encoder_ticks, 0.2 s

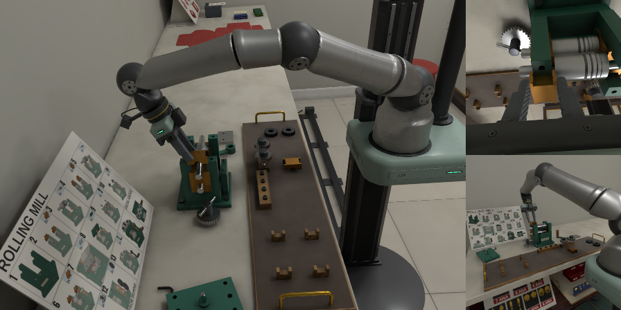R joints 64 58 -38 55 31 101 -6, 149 -577 178, 1 43 -90, -100 0 0, 33. Torso joints 513. Base. Camera 973 -439 718, -83 -3 -56, 1 100 -7
2781,2711,1611,2674,2397,3198,1981,33,513,0,0,2048

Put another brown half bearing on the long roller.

2780,2719,1614,2683,2399,3183,1979,23,513,0,0,2048
